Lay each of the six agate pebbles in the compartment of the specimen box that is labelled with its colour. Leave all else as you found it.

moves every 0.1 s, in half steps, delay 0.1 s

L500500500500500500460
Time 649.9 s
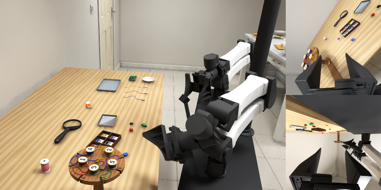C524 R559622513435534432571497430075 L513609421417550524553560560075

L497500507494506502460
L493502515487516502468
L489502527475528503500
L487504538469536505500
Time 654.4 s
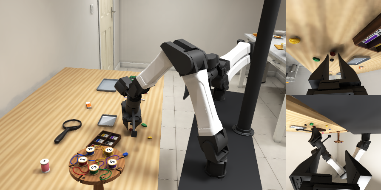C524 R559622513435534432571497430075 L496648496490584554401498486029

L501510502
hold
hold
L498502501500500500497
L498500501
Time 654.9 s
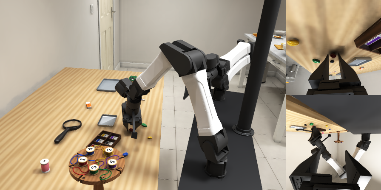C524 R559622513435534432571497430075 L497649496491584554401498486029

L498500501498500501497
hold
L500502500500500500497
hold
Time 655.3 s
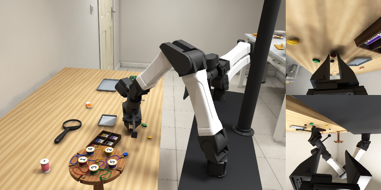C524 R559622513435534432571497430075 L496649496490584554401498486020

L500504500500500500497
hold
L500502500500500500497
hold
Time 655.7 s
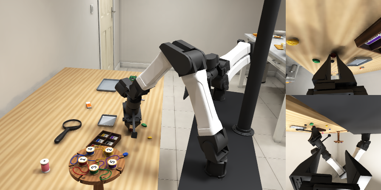C524 R559622513435534432571497430075 L496649496490584554401498486017

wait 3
L498488497500490500500
L492474491500480500500
L476464480500470500500
L466464468500464500500
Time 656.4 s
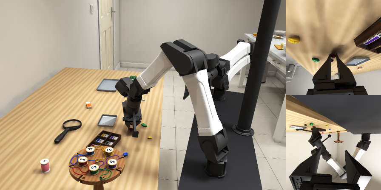C524 R559622513435534432571497430075 L496647495487584553402498480016

L452468455500458500500
L446474447500458500500
L442482441501458502500
L439488437500458500500
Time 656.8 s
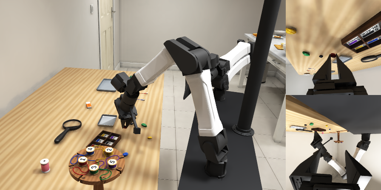C524 R559622513435534432571497430075 L489642489476584549409498459016

L438492436500456500500
L437494437500456500500
L438500436500456500500
L441502439500458500500
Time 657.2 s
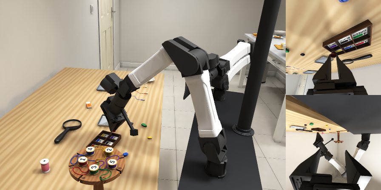C524 R559622513435534432571497430075 L476639476462584539426497433016

L444504441500458500500
L448506446501458502500
L456508455501460502500
L469508466500466500500
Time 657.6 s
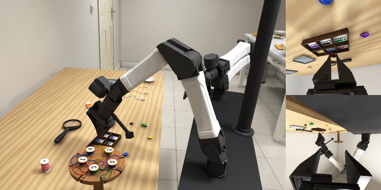C524 R559622513435534432571497430075 L466640465452583527447497415016

L482504481500478500500
hold
hold
L495516496500498500500
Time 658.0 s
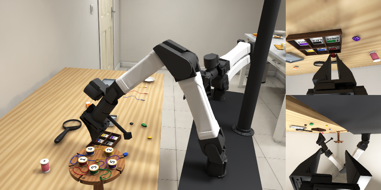C524 R559622513435534432571497430075 L462641460448583520461497408016

L492530496501498502500
L493534497
L496528498
L497520500
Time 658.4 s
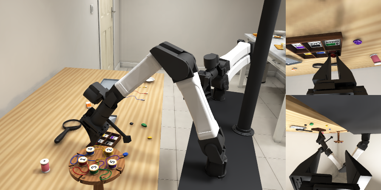C524 R559622513435534432571497430075 L461645460448583520461498408016

L499514498
hold
hold
hold
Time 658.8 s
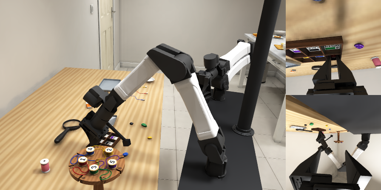C524 R559622513435534432571497430075 L461648459448583520461498408016

L500502500500500500509
hold
hold
hold
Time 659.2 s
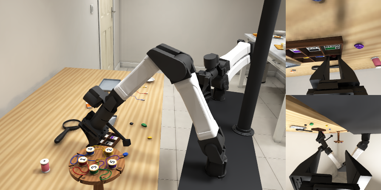C524 R559622513435534432571497430075 L461648460447583520461497408025

L500494500
L499480498
L505460494500492500500
L516440491499478498500
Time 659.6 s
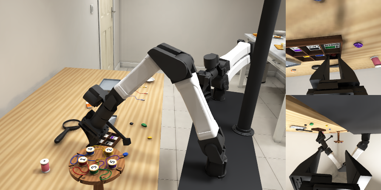C524 R559622513435534432571497430075 L461646459448583520462498408025

L539440485500466497500
L567452480499460496500
L588476476499460496500
L597494474498460497500
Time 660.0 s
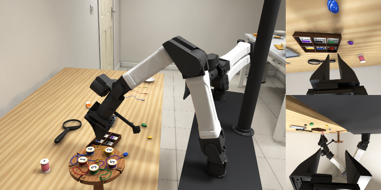C524 R559622513435534432571497430075 L470636457446584508482498402025

L598510473498460497500
L594518474499460496500
L581524476500462497500
L565524482499464498500
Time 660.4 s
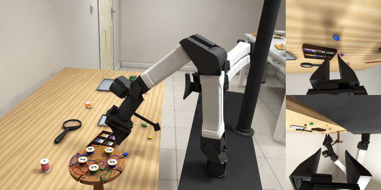C524 R559622513435534432571497430075 L488638452448585494508497400025

L544520486499472498500
hold
L509504496
hold
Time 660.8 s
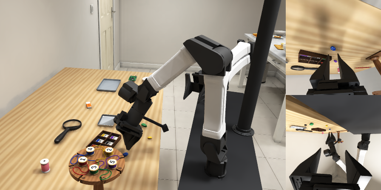C524 R559622513435534432571497430075 L495641450451586486523497403025

L502500499
L497508500500498500507
L489520498
L486532498501500502500
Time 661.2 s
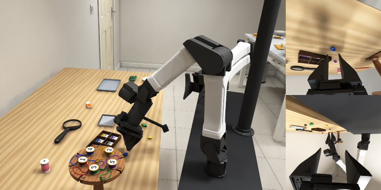C524 R559622513435534432571497430075 L495641450451586486523497403032

L486536498
L491532497
L494524499
L497516500
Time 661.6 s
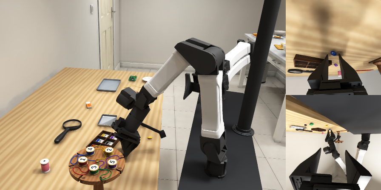C524 R559622513435534432571497430075 L492648449450586486524498403032

hold
L500504500
hold
hold
L500502500500500500497
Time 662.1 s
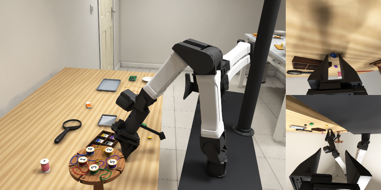C524 R559622513435534432571497430075 L492649449450585486524498403032

L500502500500500500496
hold
L501502502500500500497
hold
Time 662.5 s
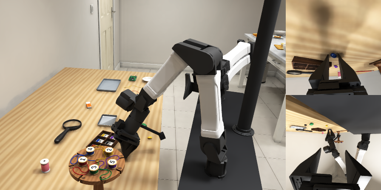C524 R559622513435534432571497430075 L492649449450585486524498403026

L500502500500500500497
hold
L500502500500500500497
hold
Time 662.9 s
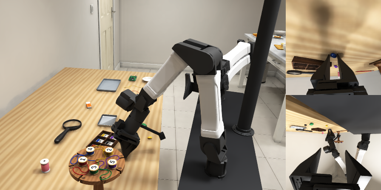C524 R559622513435534432571497430075 L492649449450585486524498403020

L500502500500500500497
hold
hold
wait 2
L498484504500510500500
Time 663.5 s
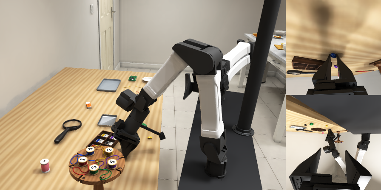C524 R559622513435534432571497430075 L492649449450585486524498403018

L491466511501520502500
L471452525501532504500
L451452539501540504500
L430464554500542503500
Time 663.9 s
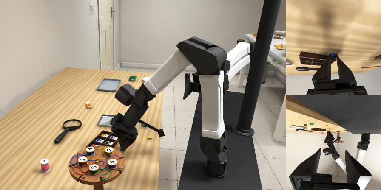C524 R559622513435534432571497430075 L490644451448585492513498401018

L417480563500544503500
L415496564500544503500
L424506555500544503500
L437510546500540503500
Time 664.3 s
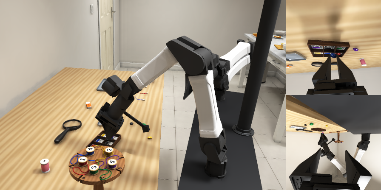C524 R559622513435534432571497430075 L474640463446583509481498402018

L449510535501536504500
L469506522501522502500
L485504510501510502500
hold
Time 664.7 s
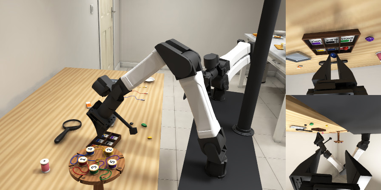C524 R559622513435534432571497430075 L466641469447583520462498407018

hold
L497516500
L494528502
L494532502500502500500
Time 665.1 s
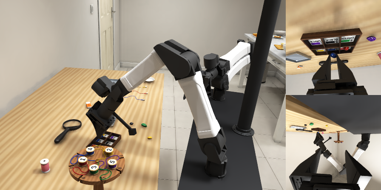C524 R559622513435534432571497430075 L465643469447582520462498407018

L496530501
L497522500
L500514500
hold
